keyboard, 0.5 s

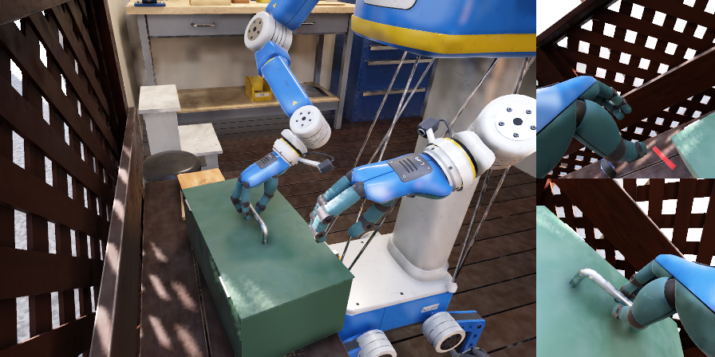R -27 445 602, -18 98 -9, -89 -20 -40, 4, tips 15 37 124, 21 56 126, 4 55 124. L 98 285 354, -44 90 8, 84 37 40, 50, tips 15 -14 124, 21 -79 125, 4 -80 126. Camera 628, 1 51 86, 100 -2 0

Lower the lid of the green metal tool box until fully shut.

R> r37 w5 i2 l4 z39 thumb 0 -14 1 index 0 13 0 middle 0 14 1
